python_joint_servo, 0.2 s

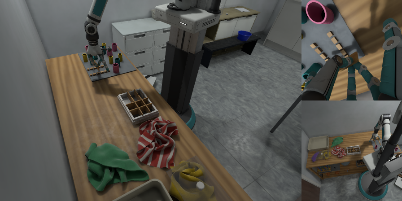R joints 26 60 92 0 28 -16, 560 -246 111, 1 0 -100, 98 -18 1, 2, tips 0 -8 146, 99 -32 140, 6 7 146, -6 7 147, -99 -32 140. Torso joints 867. Base. Camera 1054 738 769, -54 -50 -68, -71 70 5
arm.servo_j([0.458, 1.041, 1.598, 0.003, 0.494, -0.275])
arm.gripper.move(0.002)
arm.move_thumb(0.000, -0.008, 0.146)
arm.move_index(0.099, -0.032, 0.140)
arm.move_middle(0.006, 0.007, 0.146)
arm.move_ring(-0.006, 0.007, 0.147)
arm.move_little(-0.099, -0.032, 0.140)
torso.move(0.867)
base.move(0.000, 0.000, 0.000)

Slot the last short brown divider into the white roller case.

arm.servo_j([0.365, 0.959, 1.742, 0.006, 0.431, -0.417])
arm.gripper.move(0.008)
arm.move_thumb(0.000, 0.014, 0.130)
arm.move_index(0.092, -0.030, 0.144)
arm.move_middle(-0.007, -0.010, 0.132)
arm.move_ring(0.006, -0.009, 0.133)
arm.move_little(-0.092, -0.030, 0.144)
